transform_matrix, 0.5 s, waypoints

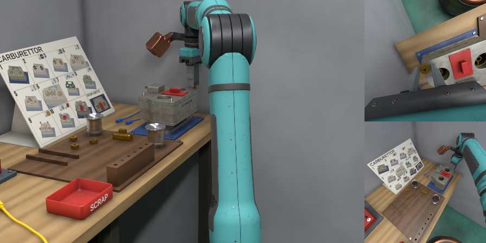R 703 -329 128, 0 0 -100, -40 92 0, 30. Camera -736 672 539, 80 -53 -30, -55 -83 0
matrix: -0.915 -0.403 -0.004 0.703 -0.403 0.915 0.003 -0.329 0.002 0.004 -1.000 0.128; gripper: 0.030

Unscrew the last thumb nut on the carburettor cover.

matrix: -0.567 -0.824 -0.001 0.703 -0.824 0.567 -0.002 -0.329 0.002 0.000 -1.000 0.127; gripper: 0.000
